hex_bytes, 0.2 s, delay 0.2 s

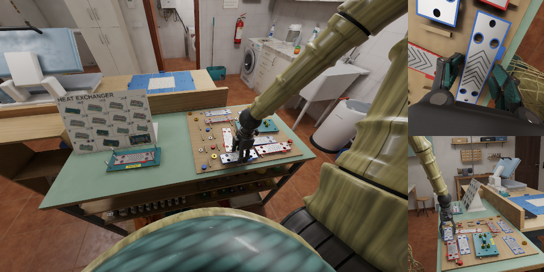R 181 563 418, 0 100 0, 19 0 -98, 68. Base. Head -19 46. Camera 597, 0 71 70, 100 0 0

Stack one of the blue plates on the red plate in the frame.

80080080080080080096F800800800800800
